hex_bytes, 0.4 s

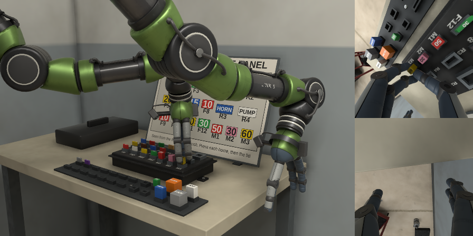R 239 371 844, 0 100 0, 66 0 75, 126, tips 0 -75 146, 12 74 147, -12 74 147. L 14 311 949, 5 94 -35, 10 34 93, 0, tips 0 6 142, 12 -16 148, -12 3 142. Base. Camera 376, 0 22 98, 100 1 0

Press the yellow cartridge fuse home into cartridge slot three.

8027FC7FD800800800000800800800800800800800800800800800800800800800E148008828218007D77F380071F83A800800800
